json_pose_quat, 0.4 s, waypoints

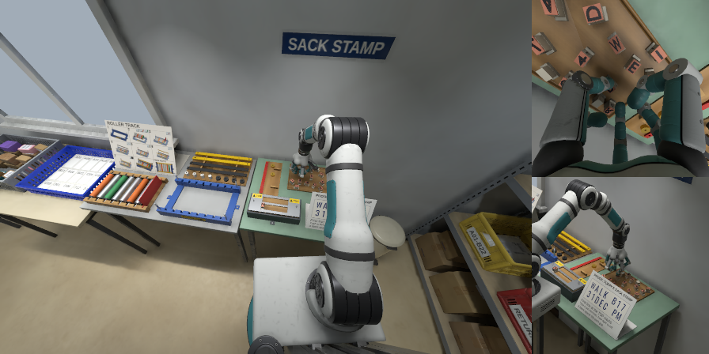R 682 -35 66, -1 1 -100, 38 92 0, 30, tips 0 -29 146, 26 -9 109, 12 17 146, -12 16 147, -26 -8 108. Base. Camera 20 184 851, 62 -2 -78, -3 -100 0
{"arm": {"position": [0.682, -0.035, 0.066], "rotation": [0.004, -0.195, -0.981, -0.003], "gripper": 0.030, "thumb": [0.000, -0.029, 0.146], "index": [0.026, -0.009, 0.109], "middle": [0.012, 0.017, 0.146], "ring": [-0.012, 0.016, 0.147], "little": [-0.026, -0.008, 0.108]}, "base": [0.000, 0.000, 0.000]}

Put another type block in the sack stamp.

{"arm": {"position": [0.696, -0.047, 0.058], "rotation": [0.000, -0.152, -0.988, 0.001], "middle": [0.012, 0.016, 0.146], "ring": [-0.012, 0.017, 0.147]}}
